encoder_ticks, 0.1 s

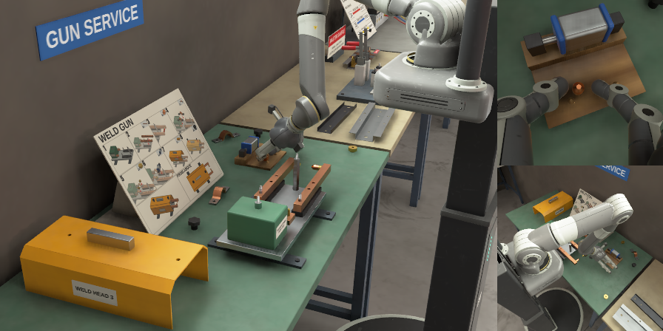R joints 19 71 19 126 41 -74 90, 551 -36 34, 63 -22 -74, -28 -96 4, 28, tips 0 -27 176, 30 125 157, 0 25 178, -30 124 157. Torso joints 994. Base. Camera -301 1595 851, 45 -79 -42, -87 -49 0
2261,2860,2267,3486,2512,1208,3068,28,0,-27,176,30,125,157,0,25,178,-30,124,157,994,0,0,2048

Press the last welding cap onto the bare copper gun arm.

2260,2870,2265,3478,2509,1207,3069,28,0,-27,176,30,125,157,0,25,178,-30,124,157,994,0,0,2048
